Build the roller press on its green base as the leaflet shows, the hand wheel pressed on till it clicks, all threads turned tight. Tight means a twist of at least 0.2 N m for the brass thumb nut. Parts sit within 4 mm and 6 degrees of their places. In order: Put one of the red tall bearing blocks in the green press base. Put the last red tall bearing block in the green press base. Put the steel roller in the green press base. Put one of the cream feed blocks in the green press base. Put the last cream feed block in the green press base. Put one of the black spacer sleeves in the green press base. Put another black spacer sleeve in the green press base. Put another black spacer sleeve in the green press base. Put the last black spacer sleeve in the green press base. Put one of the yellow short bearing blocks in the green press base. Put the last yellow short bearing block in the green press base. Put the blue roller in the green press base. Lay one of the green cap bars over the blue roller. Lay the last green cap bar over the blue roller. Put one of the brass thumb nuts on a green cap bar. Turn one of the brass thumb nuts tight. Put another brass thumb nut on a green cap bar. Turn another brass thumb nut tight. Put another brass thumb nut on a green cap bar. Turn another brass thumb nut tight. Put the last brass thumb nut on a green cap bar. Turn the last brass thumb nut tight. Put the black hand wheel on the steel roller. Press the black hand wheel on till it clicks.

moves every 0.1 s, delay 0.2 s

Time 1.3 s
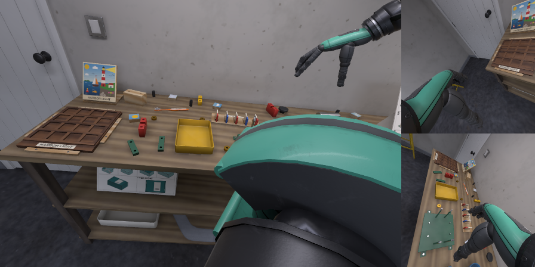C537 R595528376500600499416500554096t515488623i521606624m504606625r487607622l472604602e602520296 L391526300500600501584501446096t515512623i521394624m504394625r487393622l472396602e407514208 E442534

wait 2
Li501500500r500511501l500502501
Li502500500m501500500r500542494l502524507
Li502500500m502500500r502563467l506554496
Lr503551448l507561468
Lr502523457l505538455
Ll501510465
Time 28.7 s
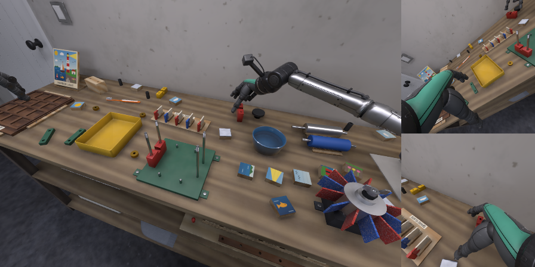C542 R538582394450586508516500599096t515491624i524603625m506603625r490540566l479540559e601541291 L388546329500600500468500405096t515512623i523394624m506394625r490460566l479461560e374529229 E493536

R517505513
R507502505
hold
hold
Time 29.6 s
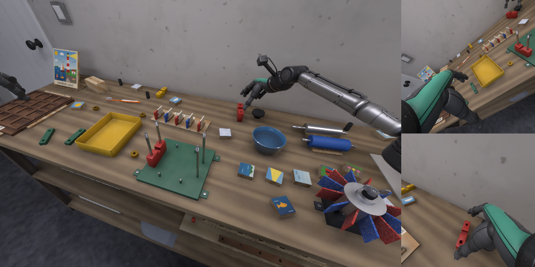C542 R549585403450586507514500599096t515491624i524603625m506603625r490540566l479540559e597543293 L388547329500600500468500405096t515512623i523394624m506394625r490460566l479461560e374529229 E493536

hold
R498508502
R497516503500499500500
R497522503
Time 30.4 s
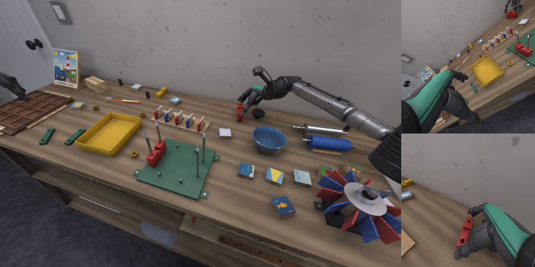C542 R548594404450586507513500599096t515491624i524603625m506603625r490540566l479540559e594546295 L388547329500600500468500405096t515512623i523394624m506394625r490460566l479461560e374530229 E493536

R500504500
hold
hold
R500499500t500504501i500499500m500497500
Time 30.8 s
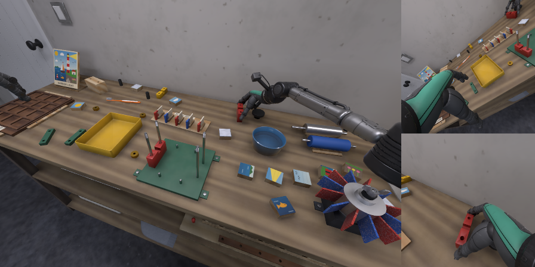C542 R548598404451587507513500599096t515491624i524603625m506603625r490540566l479540559e592547295 L388547329500600500468500405096t515512623i523394624m506394625r490460566l479461560e374529229 E493536

Rt500509501i500493500m500492500
Rt500512500i500490500m500488500
Rt500510500i500489500m500488500
Rt500501500i500500501m500499500
Rt501515502i500496501m500495500r500500498l500500498
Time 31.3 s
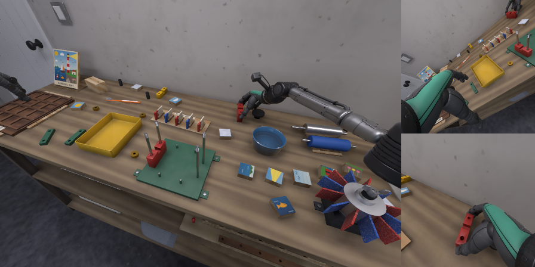C542 R548598404451587507513500599081t515499625i524595626m506595625r490540566l479540559e592547295 L388547329500600500468500405096t515512623i523394624m506394625r490460566l479461560e374529229 E493536

Rt502530501i499490501m500489499r500500497
Rt502532500i499486501m500486499l501500497
Rt502532498i499483500m500483498r500500497
Rr500500497l501501498
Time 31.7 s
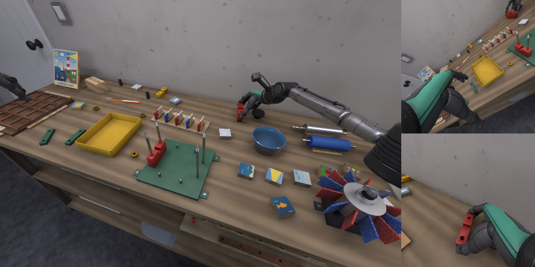C542 R548598404451587507513500599079t515501625i524595626m506595625r490540564l478540558e592547295 L388547329500600500468500405096t515512623i523394624m506394625r490460566l479461560e374530230 E493536

Rl500500498
Ri499484501r500500497l500500498
hold
Rm500484499r500501497l500501498
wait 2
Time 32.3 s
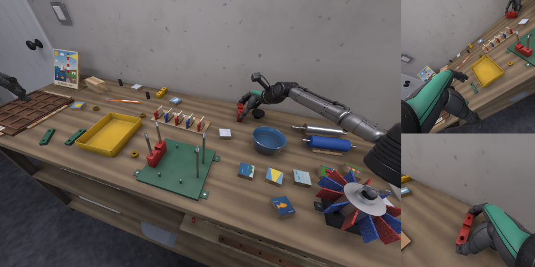C542 R548598404451587507513500599078t515501625i524594626m506594625r490540559l479540554e592547295 L388547329500600500468500405096t515512623i523394624m506394625r490460566l479461560e374529229 E493536

Rt501531499r500501499l500501498
hold
R500498499
R500489499r500501499
R499479499
R496468493
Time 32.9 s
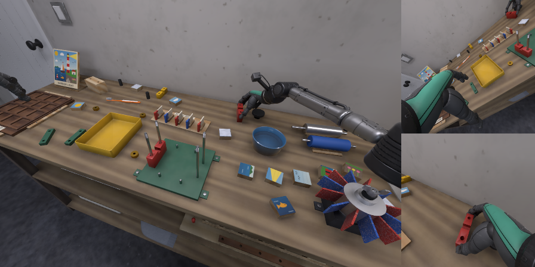C542 R548598404451587506513500599078t515501625i524594626m506594625r490542557l478542551e593547295 L388547329500600500468500405096t515512623i523394624m506394625r490460566l479461560e374529229 E493536

R492463485500501500500
R485458473500502500500
R479456464500502500500
R475456457500503500500
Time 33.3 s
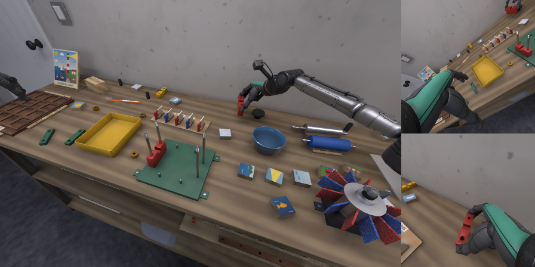C542 R546585400451587507514500599078t515501625i524594626m506594625r490542556l478542551e597543293 L388547329500600500468500405096t515512623i523394624m506394625r490460566l479461560e374529229 E493536

R474459455500503500500e520483485
R472465452500503500500
R470471449500503500500
R468478446500503500500
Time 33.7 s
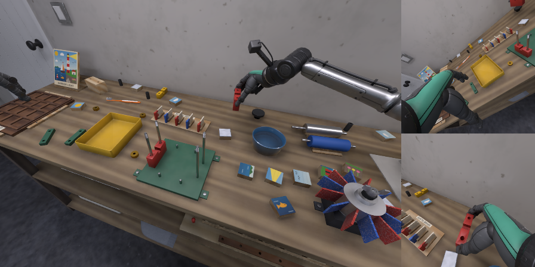C542 R536569383451587510519499598078t515501625i524594626m506594625r490542556l478542551e607537287 L388547329500600500468500405096t515512623i523394624m506394625r490460566l479461560e374530229 E493536

R468483445499503500500
R467487445499503500500
R467488444500504500500e498493503
R466488444500504500500e494493508
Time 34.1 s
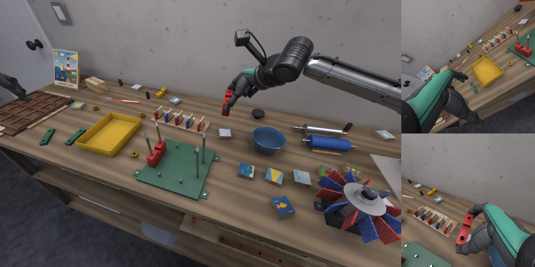C542 R523560361452587513524499597078t515501625i524594626m506594625r490542556l478542551e611534283 L388547329500600500468500405096t515512623i523394624m506394625r490460566l479461560e374530229 E493536

R467488444499503500500e487492513
R468489447499503500500
R471492453499503500500
R481503469
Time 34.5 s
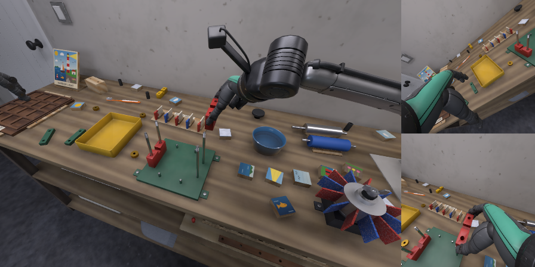C542 R510556338453587516530498596078t515501625i524594626m506594625r490542556l478542551e609531286 L388547329500600500468500405096t515512623i523394624m506394625r490460566l479461560e374530230 E493536

R491512486
R498512496
hold
hold
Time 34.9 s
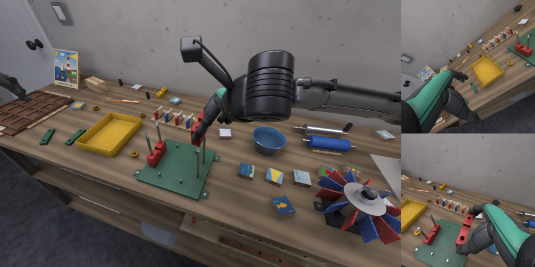C542 R504558328453587517532499595078t515501625i524594626m506594625r490542556l478542551e603531291 L388547329500600500468500405096t515512623i523394624m506394625r490460566l479461560e374530230 E493536

hold
R500505500499500501500
R501511500498500502500
R501515500
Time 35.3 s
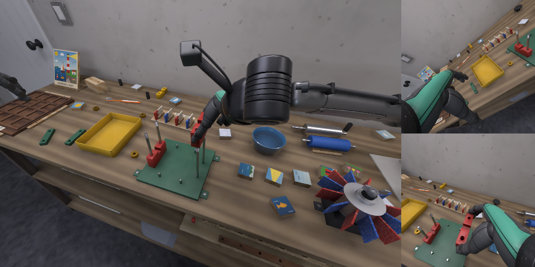C542 R503558327453587517532499595078t515501625i524594626m506594625r490542556l478542551e603532291 L388547329500600500468500405096t515512623i523394624m506394625r490460566l479461560e374529229 E493536

R501513500
R500513500
R500511500e501502499
Re500499500
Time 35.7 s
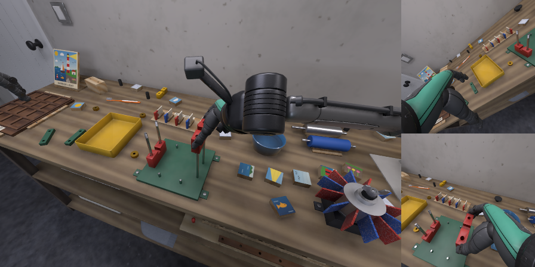C542 R504564327452586515532501595078t515501625i524594626m506594625r490542556l478542551e604534290 L388547329500600500468500405096t515512623i523394624m506394625r490460566l479461560e374530229 E493536

R500503499
hold
hold
R499499500499501500500
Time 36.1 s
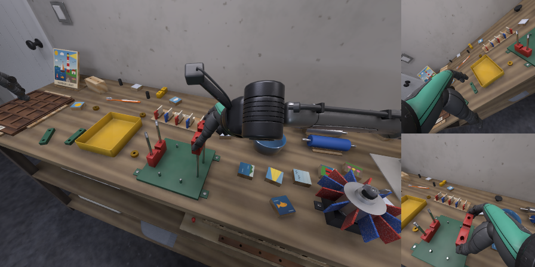C542 R504565328452586516532500595078t515501625i524594626m507594625r490542556l478542551e604534290 L388546329500600500468500405096t515512623i523394624m506394625r490460566l479461560e374529230 E493536

R499496500
R499499500t503531499r499501499
R499503500
R500504499
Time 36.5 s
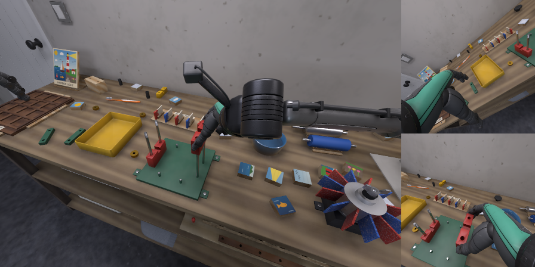C542 R503565327452586516533501595078t514501625i524594626m506594625r490542556l478542551e603534290 L388546329500600500468500405096t515512623i523394624m506394625r490460566l479461560e374529229 E493536

hold
hold
R499500500
R499501500t504534498i499482501m499482499
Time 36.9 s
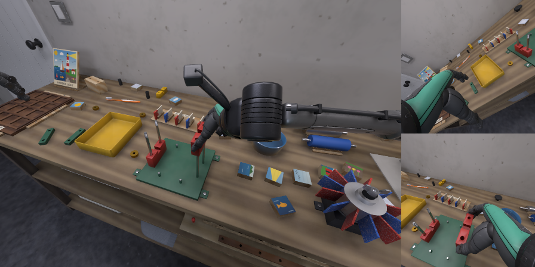C542 R503566327452586516533501595078t515501625i524594626m506594625r489543556l478542551e603535290 L388546329500600500468500405096t515512623i523394624m506394625r490460566l479461560e374529229 E493536

R500509499t504536497i499481501m499481498
R500519500t504537497
R499529500
R499534500e500513497
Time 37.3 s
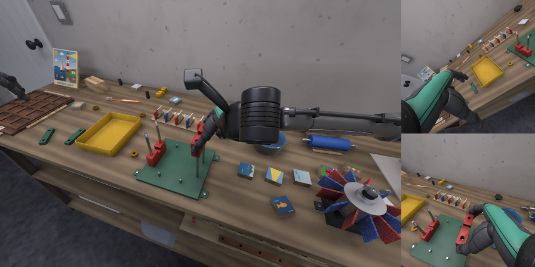C542 R504569327452586516532501595078t515501625i524594626m505594625r489543556l478542551e603535290 L388546329500600500468500405096t515512623i523394624m506394625r490460566l479461560e374529230 E493536

R499536500e500513497
R500536500e500514497
R499535500e499515498
R499531500e498513498
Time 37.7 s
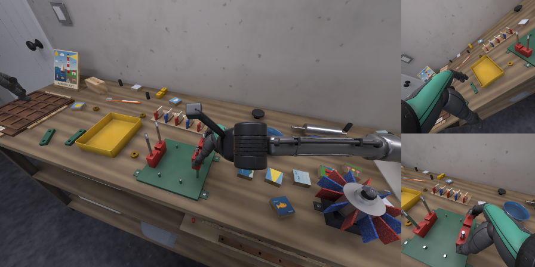C542 R503583328452586515532501595078t514501625i523594626m505594625r489543556l478542551e604541289 L388547329500600500468500405096t515512623i523394624m506394625r490460566l479461560e374529230 E493536

R499523500e498509499
R500514500
R500506500
hold
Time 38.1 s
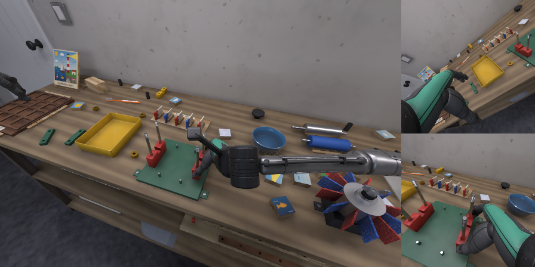C542 R503594327451586515532501595078t514501625i524594626m505594625r489543556l478542551e603546288 L388547329500600500468500405096t515512623i523394624m506394625r490460566l479461560e374529229 E493536

hold
R499501500t503528499i499485501m500485499
Rt501509501i500495501m500495500
Rt500499500i500501500m500501500
Rt500499500i500501500m500501500
Rt500499500i500502500m500502500
Rt500498500i500502500m500502500
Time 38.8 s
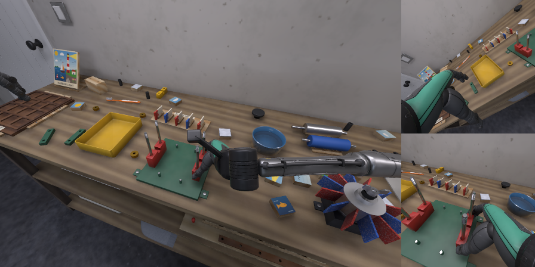C542 R503595328451586516532501595081t514500625i524595626m505595625r489543556l478542551e603547288 L388547329500600500468500405096t515512623i523394624m506394625r490460566l479461560e374529230 E493536

Rt501495500i500505500m500507500r500499501l500499501
Rt501494499r500499502
Rm501504500r500498506l500499504
Ri500501500r500499504l501497505
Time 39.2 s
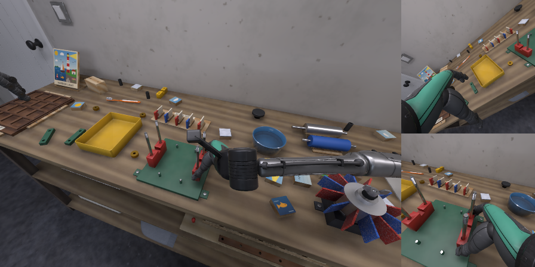C542 R503595327452586516532501595088t514496625i524599626m505599625r489543556l478542551e603547288 L388547329500600500468500405096t515512623i523394624m506394625r490460566l479461560e374529229 E493536

Rt500498500l501499506
Rr501498503
Rr501498503l500501503
Rr500499503
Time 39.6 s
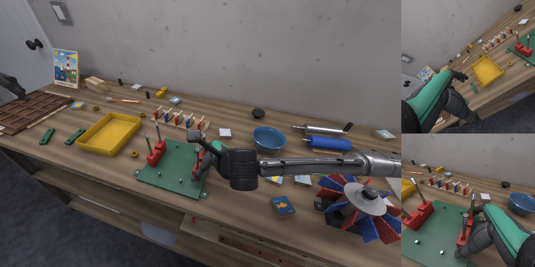C542 R503595327452586515532501595095t515492624i524602626m506603625r490541561l478539555e603547288 L388547329500600500468500405096t515512623i523394624m506394625r490460566l479461560e374529229 E493536

R500498500
R500492500r500501502l501499501
R500486500
R500483500
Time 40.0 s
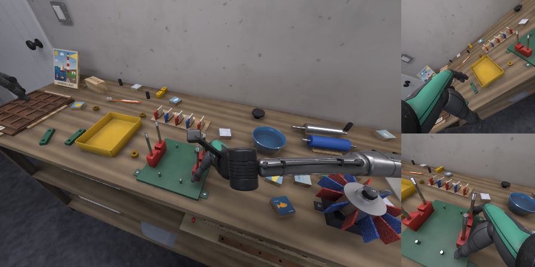C542 R503595327452586515532501595096t515491624i524602625m506603625r490539564l478540559e603547288 L388547329500600500468500405096t515512623i523394624m506394625r490460566l479461560e374529229 E493536

R500484500
R500490500
hold
hold
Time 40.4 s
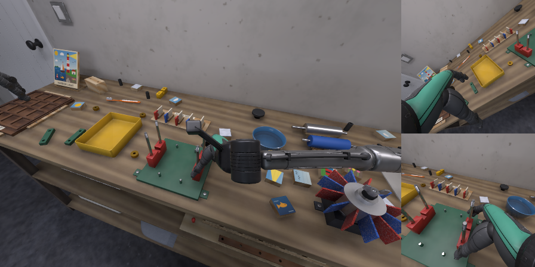C542 R503589328452586516532501595096t515491624i524602625m506603625r490540566l479539560e604545288 L388547329500600500468500405096t515512623i523394624m506394625r490460566l479461560e374529230 E493536

R510498503500500499500t500504500i500498500m500497500
R522497507499499497500t500509500i500493500m500491500
R538494514499498495500t500512500i500489500m500488500e527484477
R550492518498498494500t500512500i500490500m500488500e532480469
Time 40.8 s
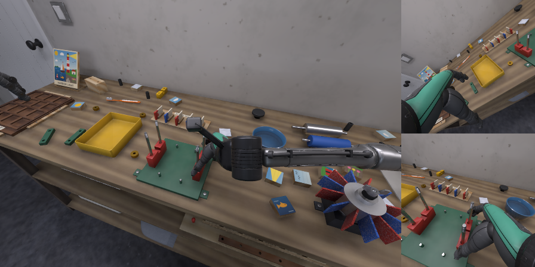C542 R504588328452586516532501595095t515492624i524602626m506602625r490540566l479539560e605544287 L388547329500600500468500405096t515512623i523394624m506394625r490460566l479461560e374529229 E493536

R558491521498498493500t500513500i500490500m500488500e533481463
R560492521498498493500t500507500i500490500m500495500e528484462
R560493522498498493500t500505500i500497500m500495500
R561494522498498493500i500496500m500496500
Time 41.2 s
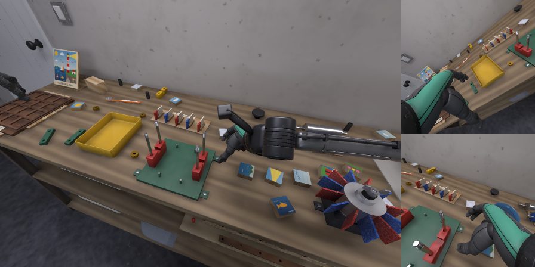C542 R523586335459590512530501595066t515507624i524589626m506587625r490540566l479539560e616537275 L388547329500600500468500405096t515512623i523394624m506394625r490460566l479461560e374529230 E493536

R561496522498498492500t500508500m500495500l500500499
R561498522498498492500t500501500i500499500m500498500l500501500
R560499522498498492500t500507499i499497499m500496499
R560500521498498492500t500497500i500499500m500501500
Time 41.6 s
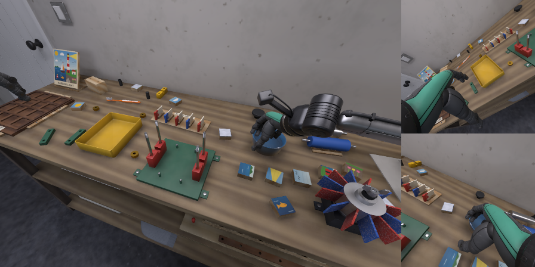C542 R545584343466594509527501596056t515512624i524583626m506582625r490540566l479539560e625533261 L388547329500600500468500405096t515512623i523394624m506394625r490460566l479461560e374530230 E493536

R560500521499498492500
R560500522499498492500i500501500l500499500
R560501522498498492500
R560502522498498492500
